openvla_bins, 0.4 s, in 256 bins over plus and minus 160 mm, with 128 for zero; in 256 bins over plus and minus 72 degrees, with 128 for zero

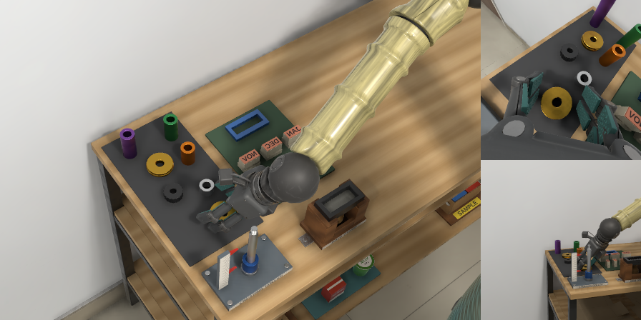R -41 89 1366, -57 26 78, 41 -73 54, 73. Camera 1197, 4 -58 -82

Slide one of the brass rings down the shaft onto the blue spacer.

128 128 128 128 128 128 74
